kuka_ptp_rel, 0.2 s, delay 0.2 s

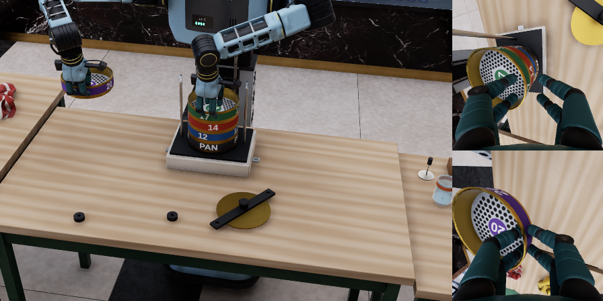R joints 109 70 -111 104 103 -103 26, 385 -353 245, -33 -5 -94, 93 13 -34, 0, tips 18 -7 130, 19 6 130, -19 6 129, -19 -7 131. L joints 111 19 -114 97 -55 79 62, 381 36 236, -30 2 -95, 95 -8 -30, 31, tips 18 23 131, 19 -24 131, -19 -24 131, -19 23 131. Torso joints 723. Base. Camera 1833 307 1145, -80 -12 -58, -17 98 3

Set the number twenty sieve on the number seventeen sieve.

R: PTP_REL {A1 1.05, A2 -4.97, A3 2.62, A4 0.96, A5 5.06, A6 0.84, A7 9.86}
L: PTP_REL {A1 -2.59, A2 1.72, A3 -2.01, A4 -2.30, A5 -5.42, A6 -2.74, A7 -8.55}
L: GRIP(31.8)
